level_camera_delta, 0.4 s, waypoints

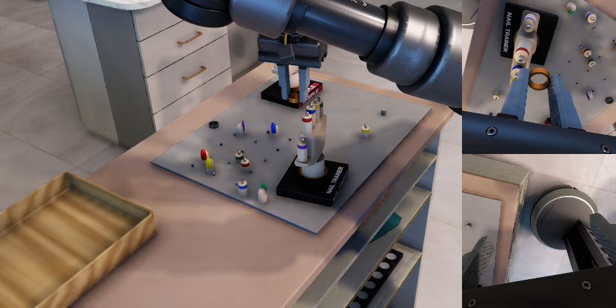R 551 448 1174, 0 100 0, 98 0 -21, 110. L 78 474 893, 4 99 11, -91 -1 41, 23. Camera 708, -5 56 83, 100 8 0

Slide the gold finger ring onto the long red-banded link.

R500500500 L520506485499502499477
